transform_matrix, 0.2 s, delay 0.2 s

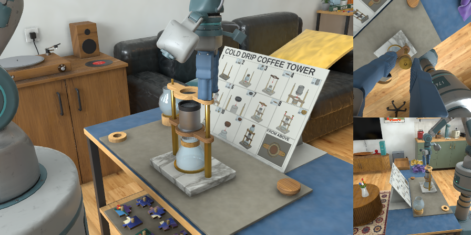R 493 15 261, -7 -5 -100, -76 -64 9, 35. Base. Camera 44 -644 542, 45 80 -39, 86 -50 -4
matrix: 0.646 -0.760 -0.068 0.493 -0.763 -0.644 -0.054 0.015 -0.003 0.087 -0.996 0.261; gripper: 0.035
base: 0.000 0.000 0.000

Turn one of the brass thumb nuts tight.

matrix: 0.980 -0.198 -0.017 0.501 -0.199 -0.976 -0.087 0.011 0.001 0.088 -0.996 0.261; gripper: 0.020
